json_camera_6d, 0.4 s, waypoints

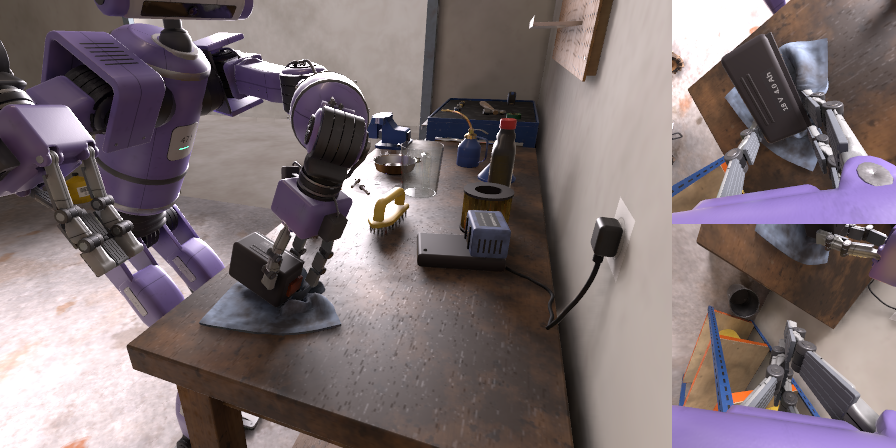R -249 31 454, 55 81 17, 83 -51 -24, 0. L -80 78 676, -33 78 53, 68 -19 71, 61. Camera 424, -2 -91 -42
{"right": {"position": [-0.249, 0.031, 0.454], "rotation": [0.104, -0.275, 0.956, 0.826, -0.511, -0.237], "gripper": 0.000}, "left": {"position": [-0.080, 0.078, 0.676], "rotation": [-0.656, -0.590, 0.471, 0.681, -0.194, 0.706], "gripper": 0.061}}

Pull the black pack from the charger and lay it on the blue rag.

{"right": {"position": [-0.248, 0.032, 0.454], "rotation": [0.104, -0.275, 0.956, 0.827, -0.510, -0.237], "gripper": 0.000}, "left": {"position": [-0.078, 0.083, 0.679], "rotation": [-0.662, -0.571, 0.486, 0.683, -0.193, 0.705], "gripper": 0.052}}
